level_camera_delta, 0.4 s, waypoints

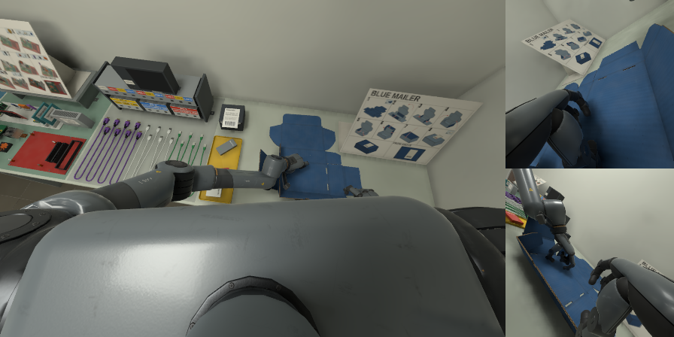R 382 659 133, -16 91 37, -33 -40 85, 29, tips 17 15 108, 27 77 109, 6 44 75, -13 40 67. L 203 763 294, 13 99 7, -86 15 -50, 26, tips 16 -18 106, 27 -77 109, 6 -44 75, -13 -40 66. Base. Head -3 69. Camera 1568, 0 93 37, 100 0 0

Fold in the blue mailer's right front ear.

R504551504500499500500t500500500i500500499m500500500r500500500 L500512503502499497508t505508503i501500500m500500500r500500500 B500500500
